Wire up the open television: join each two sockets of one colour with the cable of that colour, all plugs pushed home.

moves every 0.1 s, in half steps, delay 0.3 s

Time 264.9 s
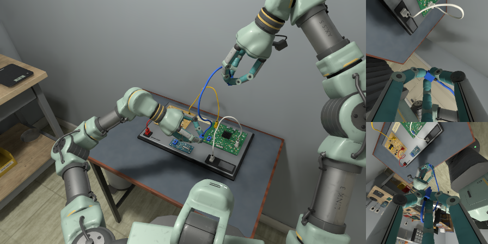C545 R534592386462593505486500401005t500489647i506509646m494508646e585580334 L516657389581557488541459582014t500515646i510494644m485491646e412657372

hold
hold
hold
Lt500494497i499500500m505506497
Lt500499500i499500500m501500500
Lt500502500i501499500m499499500
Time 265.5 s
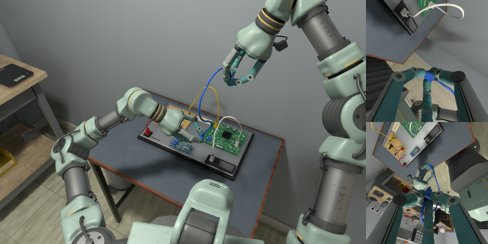C545 R534593386462593505486500401005t500489647i506509646m494508646e585580334 L516657389581557488541459582014t500515646i510494644m485491646e412657372

Lt500503500i503498500m497499500
Lt500504499i505498500m496499499
Lt500508500i509495501m493497500
Li509495501
Li507496502m497499501
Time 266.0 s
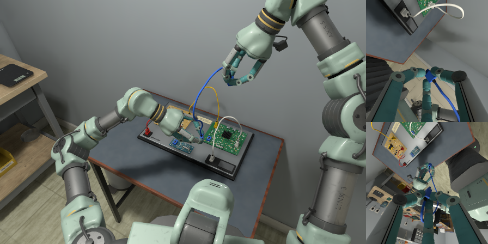C545 R534593386462593505486500401005t500489647i506509646m494508646e585580334 L516657389581557488541459582018t500518646i511493644m483489646e412657372

Li505497501
Li503498501
hold
hold
L499496497
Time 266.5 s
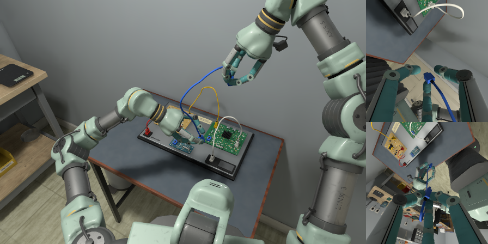C545 R534593386462593505486500401005t500489647i506509646m494508646e585580334 L516657389581557488541459582035t500526647i521488646m477487647e412657372

L494492498
L485486500
L472478502
L462470501497496501500
L456466499493488502500
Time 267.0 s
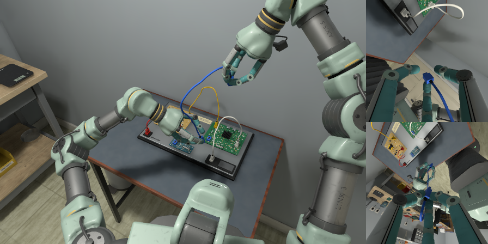C545 R534593386462592505486500401005t500489647i506509646m494508646e585580334 L516656389581557488541459582035t500526647i522487646m478487647e412657372

L459466491484478503500
L468468483473464504500
L476474476465452506500
L484480470456442505500
L489484467453436502500
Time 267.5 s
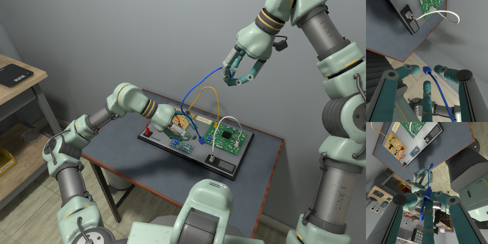C545 R534593386462593505486500401005t500489647i506509646m494508646e585580334 L509651389581558491535463586035t500526647i522487646m478487647e407654370

L494484467450434499500
L494484465449432496500
L494484465449432494500
L494486465452434493500
L495488469456438492500
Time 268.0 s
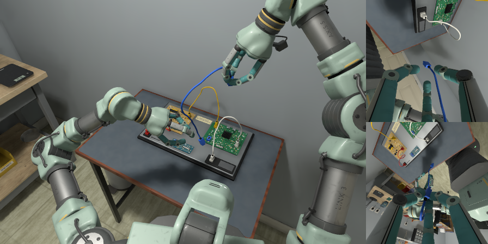C545 R534593385462592505486500401005t500489647i506509646m494508646e585580334 L505648384581559506500491600035t500526647i522487646m478487647e401651366

L498488474463448492500
L498490479473460493500
L500494485481474494500
L501496490
hold
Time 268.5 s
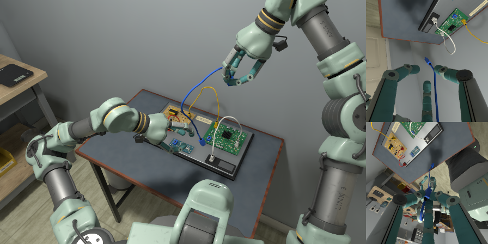C545 R534593385462593505486500401005t500489647i506509646m494508646e585580334 L504646379578559521460520590035t500526647i522487646m478487647e399648365

hold
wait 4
L505498497
L506498495
hold
hold
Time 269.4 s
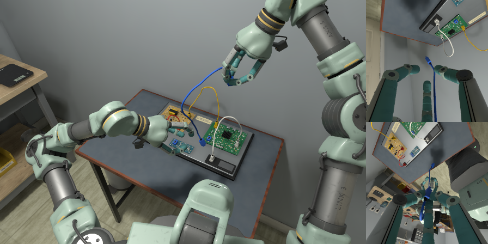C545 R534593386462593505486500401005t500489647i506509646m494508646e585580334 L504646378577559524454526585035t500526647i522487646m478487647e399647365

hold
hold
Lt500508500i488507502m513507501
hold
Li486508500m514508499
Li491505498
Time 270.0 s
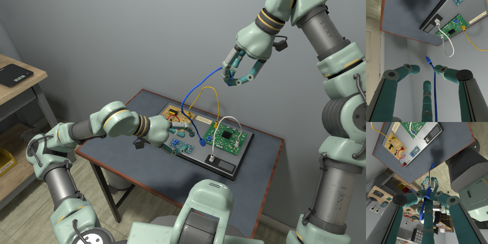C545 R534593386462593505486500401005t500489647i506509646m494508646e585580334 L505646378577559524454526585035t500526647i522487646m478488647e400647365

hold
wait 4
L508500501503504503500
L518504504505506506500
L532510506507512511500
L543516510510514514500
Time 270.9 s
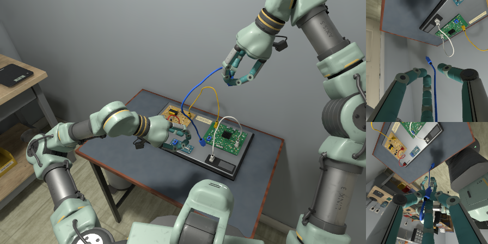C545 R534593386462593505486500401005t500489647i506509646m494508646e585580334 L505646378577559524454526585018t500533647i508496647m492496646e400647365

L551522510510516514500
L553526513510514514500
L549526509508510509500
L541526509
L534524506
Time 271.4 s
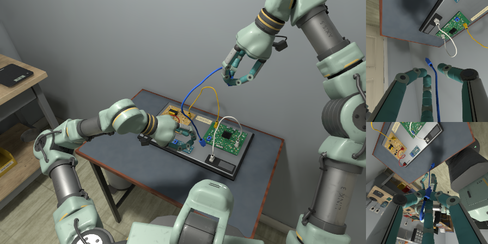C545 R534593386462593505486500401005t500489647i506509646m494508646e585580334 L510648380575563522458520589018t500533647i508496647m492496646e405646369

L528522505
L522516503
L516512501
L511506499
hold
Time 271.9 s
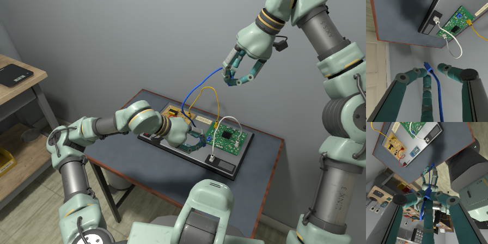C545 R534593386462593505486500401005t500489647i506509646m494508646e585580334 L518654382573565520462515591018t500533647i508496647m492496646e412647373

hold
hold
L501498498500502500500
L501500498501504498500
L501500498501508496500
L501502498501510496500
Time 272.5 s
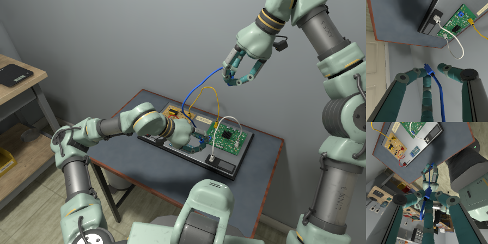C545 R534593386462592505486500401005t500489647i506509646m494508646e585580334 L520655382573565520461515591018t500533647i508496647m492496646e414648374

L499500497501510496500
L499500497501508496500
hold
hold
hold
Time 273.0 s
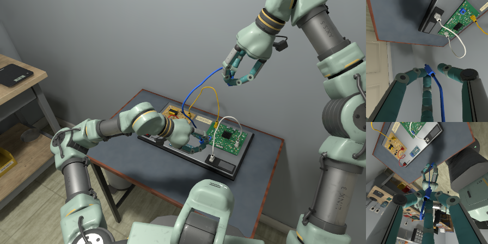C545 R534593386462592505486500401005t500489647i506509646m494508646e585580334 L520656382575563517466516593018t500533647i508496647m492496646e413650373

hold
Lt500480500i496502497m504502497
Lt500478500
Lt500477499m503502498
Lt500475494m503501499
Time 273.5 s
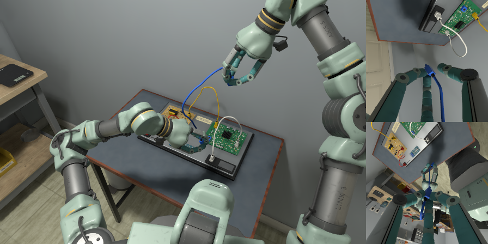C545 R534593386462592505486500401005t500489647i506509646m494508646e585580334 L520656382577562516468516593018t500533647i508496647m492496646e413651373

Lt500473491i494506496m505504497
Lt500470487i491511493m507509495
Lt500465480i488519490m509516492
Lt500463472i486526485m510523488
Lt500463468i486528484m512530484
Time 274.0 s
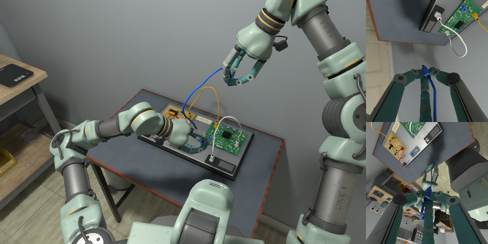C545 R534593386462592505486500401005t500489647i506509646m494508646e585580334 L520656382577562516468516593008t500511649i507490647m494490647e412651373

Lt500466470m514530482
hold
hold
hold
hold
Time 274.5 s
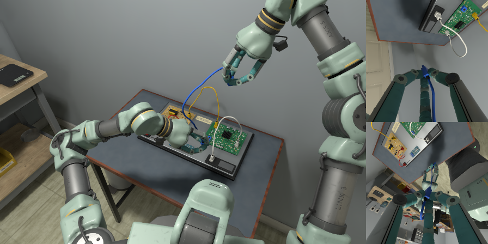C545 R534593386462592505486500401005t500489647i506509646m494508646e585580334 L520656382577562516468516593006t500511648i507490647m494491646e413651373

R499506502499506497500 L497498503499498502500
R499516510499514496500 L489498513499496504500
R495534523498526493500 L478498529498490508500
R492550537497538491500 L467496544496484511500
R489570553497552489500 L453496563497478516500
R486586565498564487500 L442496578496472518500
R483600574500574487500 L434496590496468520500
